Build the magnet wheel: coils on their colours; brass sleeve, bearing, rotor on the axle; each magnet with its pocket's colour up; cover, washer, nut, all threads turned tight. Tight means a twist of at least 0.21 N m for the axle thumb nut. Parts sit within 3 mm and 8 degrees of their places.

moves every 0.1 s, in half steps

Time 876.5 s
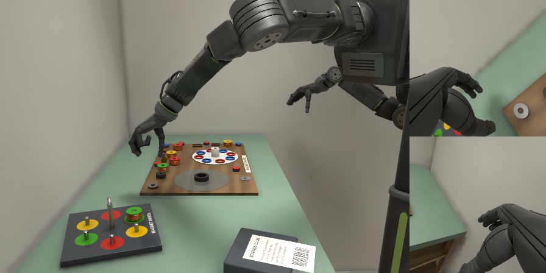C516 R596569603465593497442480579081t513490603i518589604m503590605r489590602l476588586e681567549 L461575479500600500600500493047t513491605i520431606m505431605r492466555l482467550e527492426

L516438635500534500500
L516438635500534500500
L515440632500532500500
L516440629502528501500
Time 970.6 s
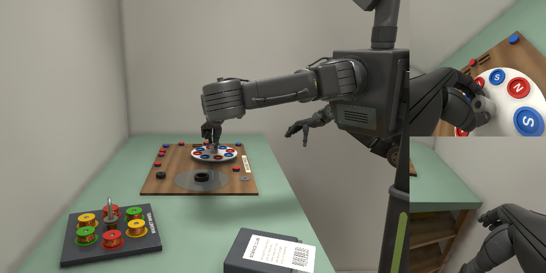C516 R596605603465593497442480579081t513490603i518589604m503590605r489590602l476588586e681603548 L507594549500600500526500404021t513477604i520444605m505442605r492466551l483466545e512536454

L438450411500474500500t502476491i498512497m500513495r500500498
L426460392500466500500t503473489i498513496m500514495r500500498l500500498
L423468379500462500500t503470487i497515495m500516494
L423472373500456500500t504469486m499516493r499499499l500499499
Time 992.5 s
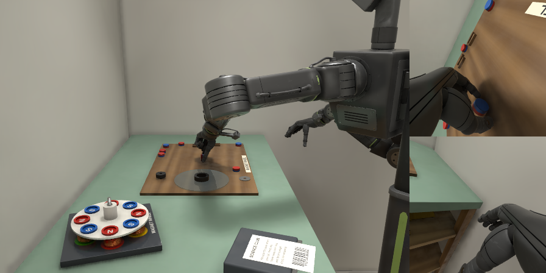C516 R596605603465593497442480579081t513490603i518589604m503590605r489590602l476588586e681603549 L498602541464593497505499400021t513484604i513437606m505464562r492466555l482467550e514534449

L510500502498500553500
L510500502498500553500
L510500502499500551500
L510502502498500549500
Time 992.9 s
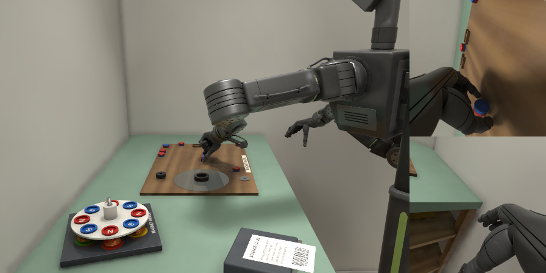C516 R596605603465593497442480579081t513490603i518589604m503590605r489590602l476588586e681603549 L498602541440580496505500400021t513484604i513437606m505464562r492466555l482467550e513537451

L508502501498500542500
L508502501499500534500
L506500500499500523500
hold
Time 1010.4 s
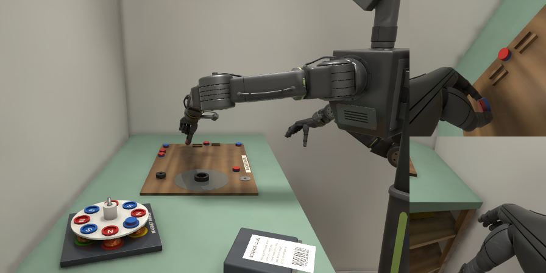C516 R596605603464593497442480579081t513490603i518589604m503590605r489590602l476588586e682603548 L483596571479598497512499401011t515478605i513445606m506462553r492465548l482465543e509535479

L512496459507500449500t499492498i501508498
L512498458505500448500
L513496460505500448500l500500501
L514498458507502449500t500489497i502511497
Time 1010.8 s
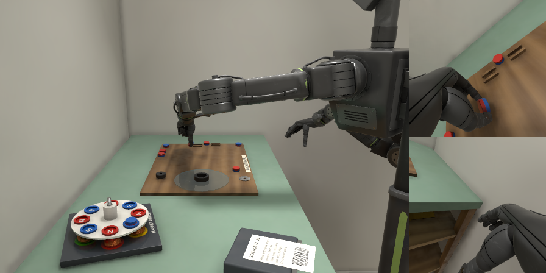C516 R596605603464593497442480579081t513490603i518589604m503590605r489590602l476588586e682603548 L485596565505600499512499401011t514478604i513446606m506463553r491465548l482465544e509537474

L514498458507502449500t500487497i502513496l500499500
L515500456507502449500r500499499e502512484
L516498455506500451500m500499499e502514484
L516498455506500451500t499488497
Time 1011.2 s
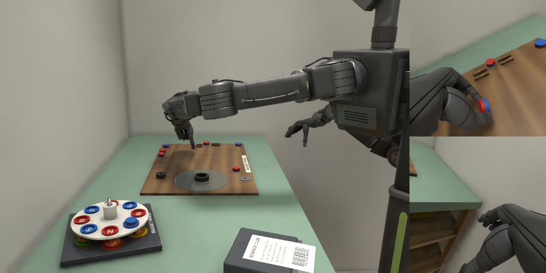C516 R596605603465593497442480579081t513490603i518589604m503590605r489590602l476588586e681603548 L488596558531595503511500401011t514478604i513446606m506462553r491464547l481465543e509539470

L517500451506500451500
L519506447505500448500t499490497i502511497
L518514449506500453500l500500499
L518526455506500457500t500491498i501510497
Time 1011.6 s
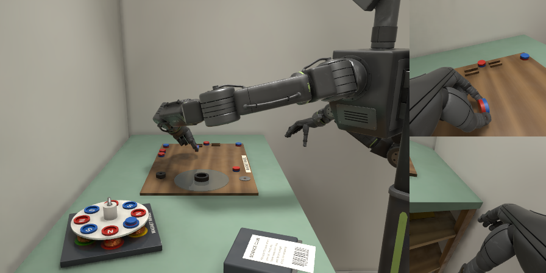C516 R596605603465593497442480579081t513490603i518589604m503590605r489590602l476588586e681603548 L491597551555583506511500401011t513478604i513446606m506462553r491464547l481464543e510542467

L512532468504500467500t501490498i501511497
L510532480t501488497i502512496
L506524491
hold
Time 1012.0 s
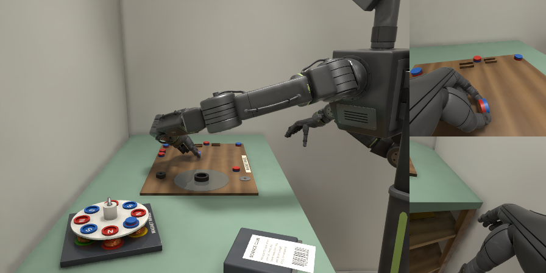C516 R596605603465593497442480579081t513490603i518589604m503590605r489590602l476588586e681603548 L493602548564577507511500401011t513478604i513446605m506462552r491464547l481465542e511547468

Lt502486496i502513496
L503502499t502484495i502515495
Lt502483495i503517495
hold
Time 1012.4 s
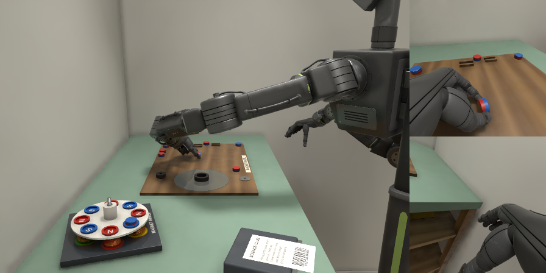C516 R596605603465593497442480579081t513490603i518589604m503590605r489590602l476588586e681603548 L492603548564576507511500401011t513477604i514446606m506462552r491464547l481465542e511547468

Lt501484495
Lt500492498i500509497
Lt501500500i499500500
Lt500501500i499499500
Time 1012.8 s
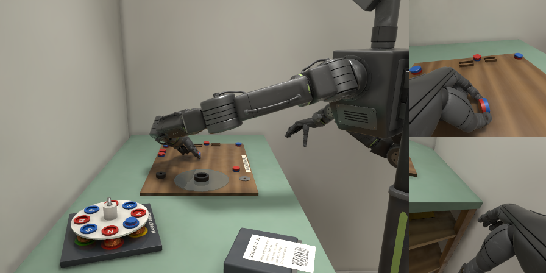C516 R596605603465593497442480579081t513490603i518589604m503590605r489590602l476588586e681603548 L493603548564577507511500401012t514479604i513445606m506462552r491464547l481465542e511547468

Lt500502500i500498500
Lt500502500
Lt500503500i500497499
Lt500506500i500493499m500501504r500502502l501501503
Lt499504500i499494500m500501505r500502503l500501503
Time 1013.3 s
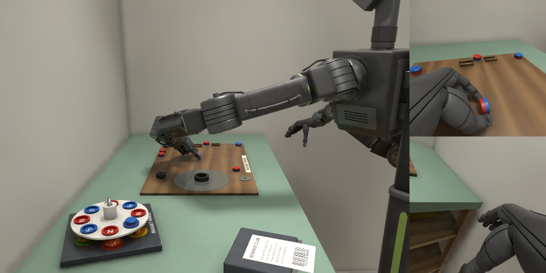C516 R596605603465593497442480579081t513490603i518589604m503590605r489590602l476588586e681603548 L493603548564577507511500401018t513482604i513441605m506462553r491464547l481465543e511547468

Lr500502506l501503504
Lm500500505l500501503
L504496500500500504500m500500505l500500503
L504496500499500508500r500500502l500500502
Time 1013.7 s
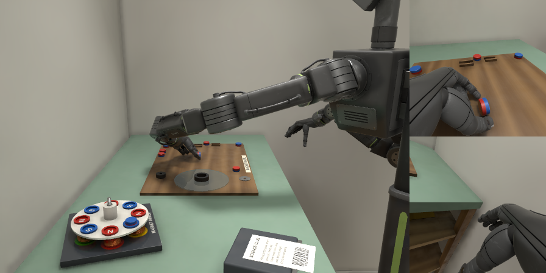C516 R596605603465593497442480579081t513490603i518589604m503590605r489590602l476588586e681603548 L493603548564577507511500401022t513485604i512437606m506463560r491466553l481467547e511547468

L506494500499500519500r500500502
L508494501497500529500l501500501
L508494501495500539500l501500501
L511494500495500545500r500500501
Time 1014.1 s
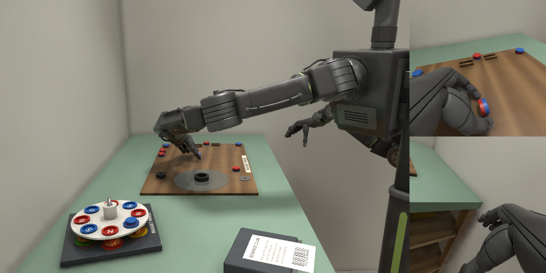C516 R596605603465593497442480579081t513490603i518589604m503590605r489590602l476588586e681603548 L493603548554584506511500401022t513485604i512437606m506463562r491466555l482467549e511545464

L511494500494500549500
L513494501495500552500l500500501e500464468
L513494501495502552500
L513494501496502550500
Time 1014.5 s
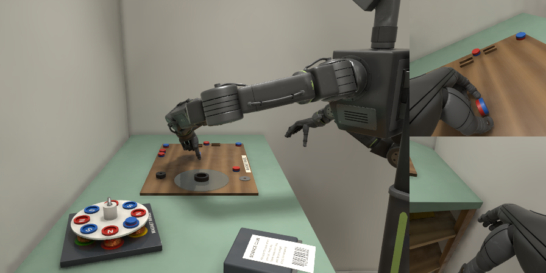C516 R596605603465593497442480579081t513490603i518589604m503590605r489590602l476588586e681603548 L493603548530595503511499401022t513485604i512437606m506463562r491466556l482467550e511540459

L513494501496500550500
L513496501496500550500
L513496501497500552500
L513498501495502552500
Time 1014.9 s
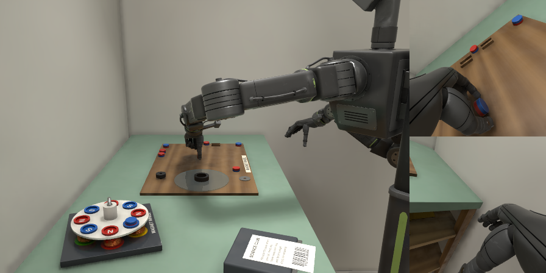C516 R596605603465593497442480579081t513490603i518589604m503590605r489590602l476588586e681603548 L494602547504600500511499401022t513485604i512437606m506463562r491466556l482467550e511536456

L512496503495502552500
L510498502495500552500
L510498502497500552500
L510500502497500552500
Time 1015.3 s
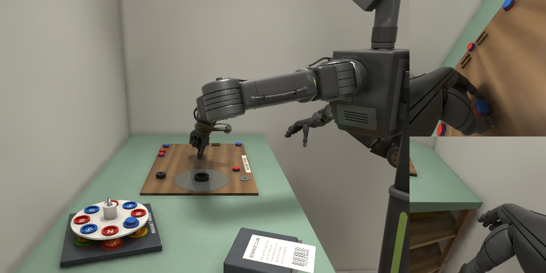C516 R596605603465593497442480579081t513490603i518589604m503590605r489590602l476588586e681603548 L495603548477597497510499401022t513485604i512437606m506463562r491466556l482467550e512536455

L510498502497500552500
L510500502495500552500
L510500502497500552500
L510502502495500552500
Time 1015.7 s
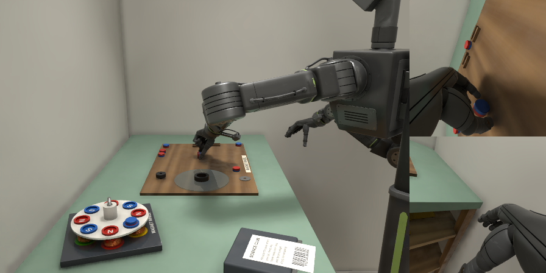C516 R596605603465593497442480579081t513490603i518589604m503590605r489590602l476588586e681603548 L495603548452587494510499401022t513485604i512437606m506463562r491466556l482467550e512539456

L510502502496500550500
L510502502496500550500e498524527
L510502502496500543500e498520527
L508500501497500535500
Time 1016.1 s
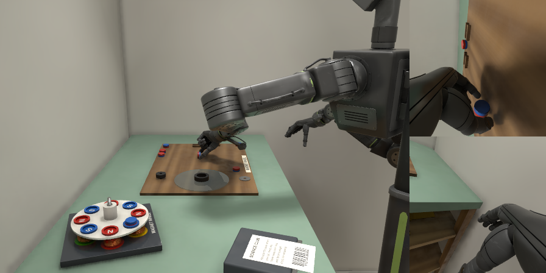C516 R596605603465593497442480579081t513490603i518589604m503590605r489590602l476588586e681603548 L495603548431572492510500401022t513485604i512437606m506463562r491466556l482467550e512543460

L506500500499500523500
hold
hold
hold
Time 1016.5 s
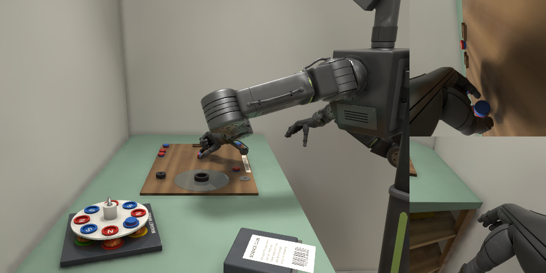C516 R596605603465593497442480579081t513490603i518589604m503590605r489590602l476588586e681603548 L496603548424565492511500401022t513485604i512437606m506463562r491466556l482467550e512544461

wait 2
L501498498
L501498496
L500498496
hold
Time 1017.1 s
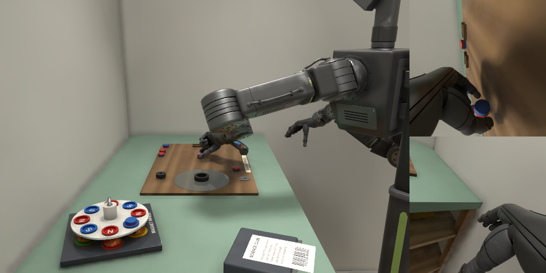C516 R596605603464593497442480579081t513490603i518589604m503590605r489590602l476588586e681603548 L496603548424565492510500401022t513485604i512437606m506463562r491466556l482467550e512544461

hold
hold
Lt500497500i500504500
Lt500495500i500507500
hold
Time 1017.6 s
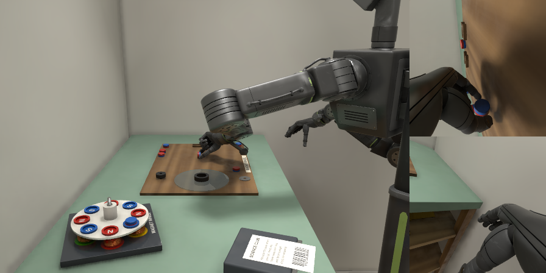C516 R596605603465593497442480579081t513490603i518589604m503590605r489590602l476588586e681603548 L495603547424565492510500401017t513482604i512441606m506463562r491466556l482467550e512544461

Lt500496500i500505499
Lt500496500
Li500502500
Lt500495499i501506499
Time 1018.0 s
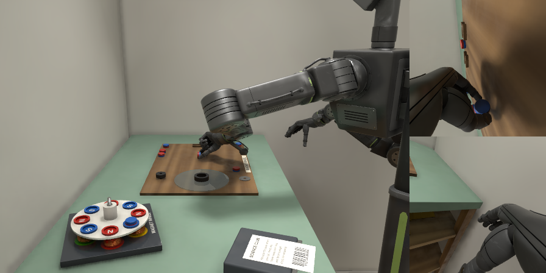C516 R596605603465593497442480579081t513490603i518589604m503590605r489590602l476588586e681603548 L495603547424565492510500401013t513479605i512444605m506463562r491466556l482467550e512544461

Lt501482494i503520493m500501498r500500498l500500498
L503496499t503471488i506530485m500500497l501500498
L501480496i505528487r500500497
L498462488503496499500t503473490i505527488m500500497l501500498
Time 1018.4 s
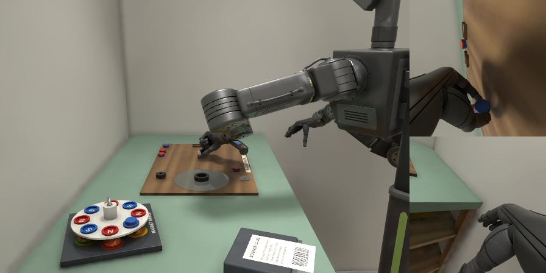C516 R596605603465593497442480579081t513490603i518589604m503590605r489590602l476588586e681603548 L495602547424565492510500401009t513477604i513446605m506463559r492466553l482467548e512544461

L486448460510490497500t503475490i505525489r500500498
L471444426519480495500t502478492i503523491m500500497r500500498l500500498
L460450398526474493500t502482494i503519493r500500498l500500498
L454460383533468492500t501486496i502515495m500500497r500500498
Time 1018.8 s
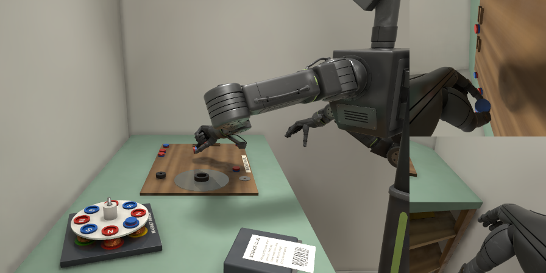C516 R596605603464593497442480579081t513490603i518589604m503590605r489590602l476588586e681603548 L491594537427568491520509403010t513477604i514446605m506463556r492467551l482467546e514539451

L452470382536466490500t501489497i500513496r500500498l500499498
L453476385537464489500t501491498i501511497m500500498r500500498
L456478393537464489500t501492498i502509497m500499498r500499498l500499498
L459480396537464489500
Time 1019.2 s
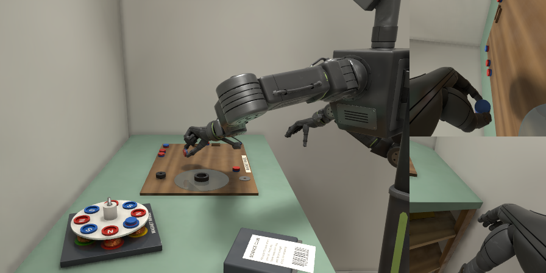C516 R596605603464593497442480579081t513490603i518589604m503590605r489590602l476588586e681603548 L484591519433574492539526412011t513478604i513446605m506462553r492466549l482466544e521532435

L461480401536464490500t500492498i501508498l500499499
L463480404536464490500t501488497i501511497r500499499
L463482408536464490500t502481495i503518494e545472447
L464482411537464489500t502479493i504520492r500499499e548476448
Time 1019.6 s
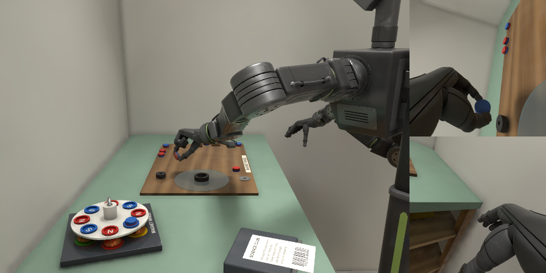C516 R596605603464593497442480579081t513490603i518589604m503590605r489590602l476588586e681603548 L478588505438579495556539427011t513478604i514446605m506462553r492465548l482465543e528526425

L466482411537464489500t502480494i503520493r500499499
L468482412537464489500t502482494i501519493
L467482414537464489500
L467484414536464490500t502484495i502516494
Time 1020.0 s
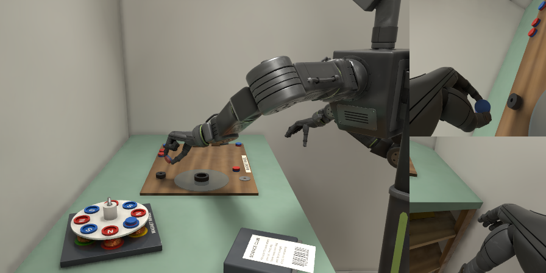C516 R596605603465593497442480579081t513490603i518589604m503590605r489590602l476588586e681603549 L472586492444583500571547448011t513478604i513446605m506462553r492464547l482465543e535523418

L468484417536464490500t501487497i502513496
L468484417536464490500t501489498i502511497
L468484417537464489500t501490498i502510497
L468484417537464489500t501492498i501508498
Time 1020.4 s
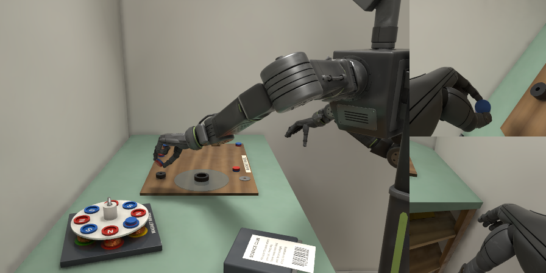C516 R596605603464593497442480579081t513490603i518589604m503590605r489590602l476588586e681603549 L467584479449586506581551472011t513479605i513446605m506462553r492464547l482465543e542521413

L468484417537464489500t501493498i501507498
L468484417537464489500t500494499i500506499m500500501r500500501l500501501
L468484417536464490500t500493498i501507498m500501502
L469484415536464490500t500489497i501510497
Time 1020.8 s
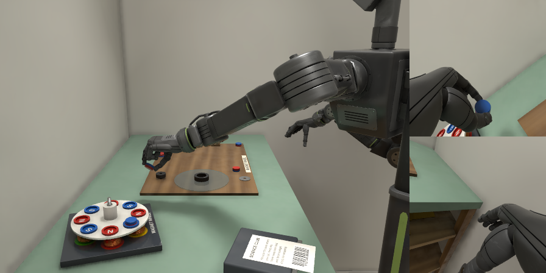C516 R596605603464593497442480579081t513490603i518589604m503590605r489590602l476588586e681603549 L462582466452587514587548498012t513479604i513446605m506463554r492464548l481466544e547520410

L467482414536464490500t500490498i501509497m499500500l501500500
L467482414537464489500t501489498i502510497
L466482411537464489500t501487497i502512496r499499499l500499499
L467484410537464489500t501486496i502513496m500500499
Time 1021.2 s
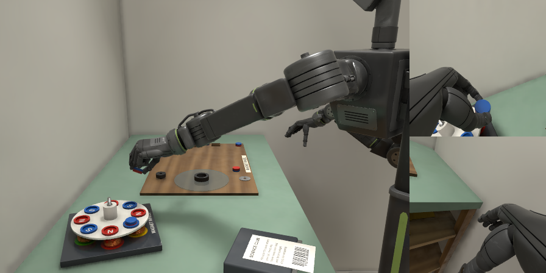C516 R596605603464593497442480579081t513490603i518589604m503590605r489590602l476588586e681603549 L457580453454586522588541524011t513478604i513446605m505462554r491464547l482465543e551520408

L466484407537464489500t501487496
L466482407536464490500t501488497i502512497
L464482404536464490500
L462482399536464490500
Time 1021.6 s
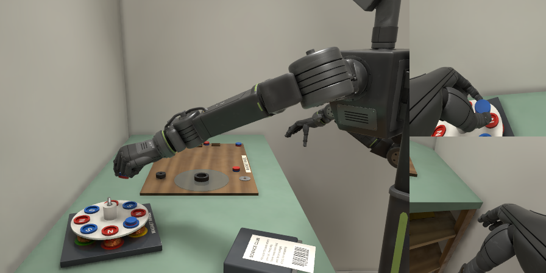C516 R596605603464593497442480579081t513490603i518589604m503590605r489590602l476588586e681603549 L451577439454584530583529547011t513478604i513446606m505463553r491464547l481465543e553518407

L460480394537464489500t501490498i501511497
L458482389537464489500t501492498i501509497
L455494384537464489500t501494499i501507498m500500501
L454514383534466490500t500495499i501505499m500500502r500501501l501501501
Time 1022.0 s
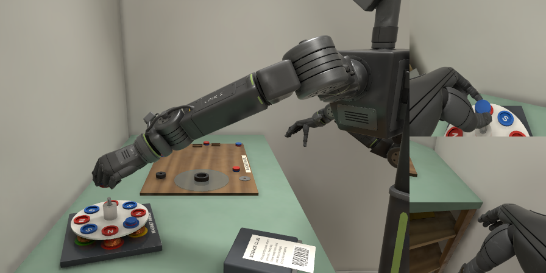C516 R596605603464593497442480579081t513490603i518589604m503590605r489590602l476588586e681603549 L444576422454580538574512566012t513479604i513446605m505463553r491464547l481465543e551514409

L461548403531468493500t500494499r500501502l501501502
L473578427524474494500t500492498i501507498
L484586457514482497500
L493576480t500494499i500507498m500500501
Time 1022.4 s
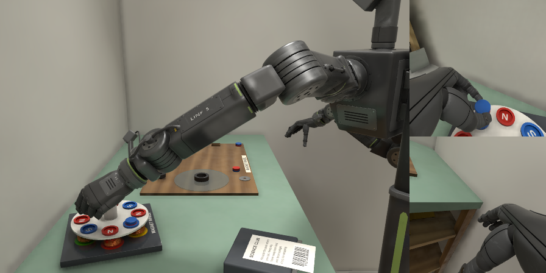C516 R596605603465593497442480579081t513490603i518589604m503590605r489590602l476588586e681603549 L439587411451577542565500576011t513478604i513446606m505463555r491465549l482466545e543516413

L498548493t501493499i501507498
L503524499500498500500t501489498i502511497l500500499
Lm500500499r500500499
Lm500499498r500499498l500499498
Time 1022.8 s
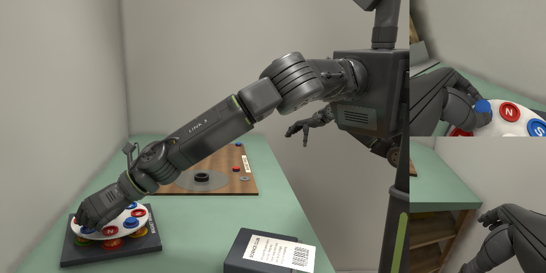C516 R596605603464593497442480579081t513490603i518589604m503590605r489590602l476588586e681603549 L439591411451576541564500577011t513478605i513446605m505463555r491465549l482466544e541521413

Lt501491498i501510497
Lt501492498i501509498
Lt500493498i500508498l501500500
Li500507498m500501501r500501501l501501501
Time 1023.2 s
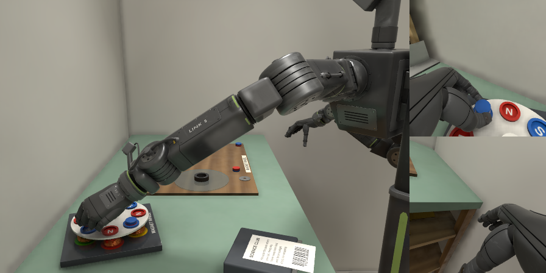C516 R596605603465593497442480579081t513490603i518589604m503590605r489590602l476588586e681603549 L439591411451577541564500577012t513478604i513446606m505462553r491464547l482465543e541522414

L504498501t500495499i500506498m500501502r500501502
Lt501495499i501505499m500501503l500501502
Lt501493499i501507498r500500502
Lt501489497i501511497m500500501r500500501
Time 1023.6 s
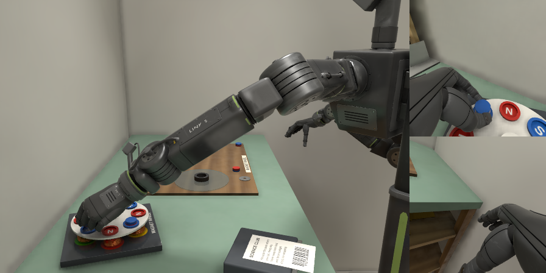C516 R596605603464593497442480579081t513490603i518589604m503590605r489590602l476588586e681603549 L439591411451577541564500577011t513479605i513445605m505463556r491465550l482466545e541522413

Li502512497m500499498r500500499l500499499
Li502511497r500499498
Lt501490498l500499498
hold
